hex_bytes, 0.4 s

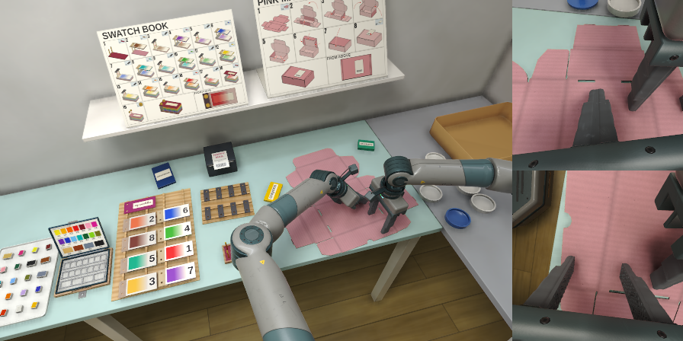R 353 966 602, 0 100 0, -32 0 95, 70. L 323 963 691, 66 72 22, 43 -12 -89, 0. Base. Camera 1763, -5 75 66, 100 7 0

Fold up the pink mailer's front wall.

80A7A281A80F80182C73E80F8517EA7DD7FC828FF6800800800
